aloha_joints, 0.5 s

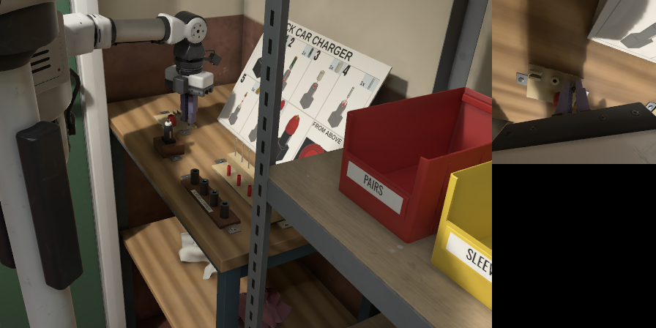R joints -49 93 97 72 85 85 -20, 844 142 878, -2 0 -100, -4 -100 0, 9. Torso joints 642. Base. Camera -182 -533 1447, 78 39 -49, 47 -88 5
[-0.851, 1.620, 1.696, 1.252, 1.476, 1.482, -0.355, 0.08, 0.642, 0.000, 0.000, 0.000]

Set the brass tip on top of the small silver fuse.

[-0.879, 1.699, 1.642, 1.299, 1.420, 1.551, -0.375, 0.07, 0.642, 0.000, 0.000, 0.000]
